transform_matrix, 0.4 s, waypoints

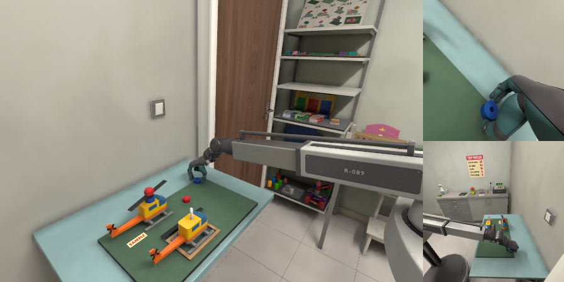R 847 -186 33, 0 0 -100, 100 -1 0, 46, tips 15 17 122, 24 78 123, 6 77 123, -8 32 78, -18 32 70. Base. Camera 351 610 613, 43 -82 -37, -88 -47 2
matrix: 0.009 1.000 0.002 0.847 1.000 -0.009 -0.001 -0.186 -0.001 0.002 -1.000 0.033; gripper: 0.046; thumb: 0.015 0.017 0.122; index: 0.024 0.078 0.123; middle: 0.006 0.077 0.123; ring: -0.008 0.032 0.078; little: -0.018 0.032 0.070
base: 0.000 0.000 0.000

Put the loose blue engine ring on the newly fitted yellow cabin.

gripper: 0.035; thumb: 0.015 0.020 0.122; index: 0.024 0.070 0.123; middle: 0.006 0.069 0.123; ring: -0.008 0.031 0.077; little: -0.018 0.032 0.071
